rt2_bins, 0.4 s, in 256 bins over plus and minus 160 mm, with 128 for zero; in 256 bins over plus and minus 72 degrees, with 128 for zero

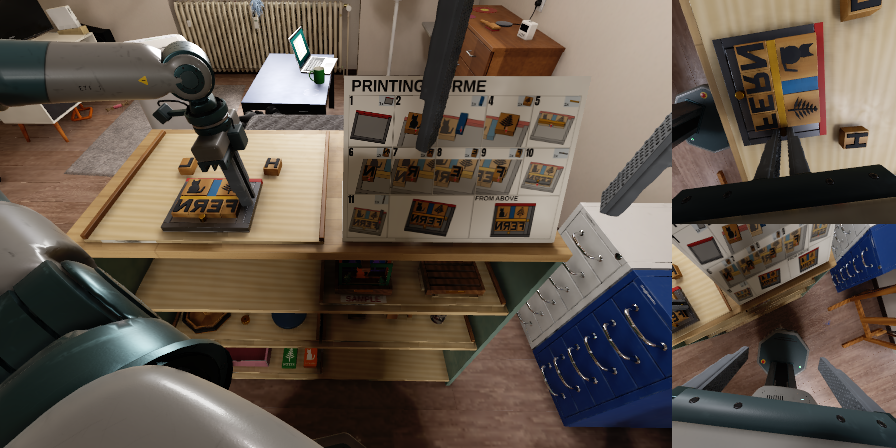R 358 41 333, 0 0 -100, 0 -100 0, 128. L 413 475 36, 8 -11 -99, 84 55 1, 12. Base. Camera 117 44 472, 57 38 -73, 56 -83 0

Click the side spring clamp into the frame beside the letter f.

0 129 128 128 128 128 128 0 128 128 137 128 128 128 240 128 128 128
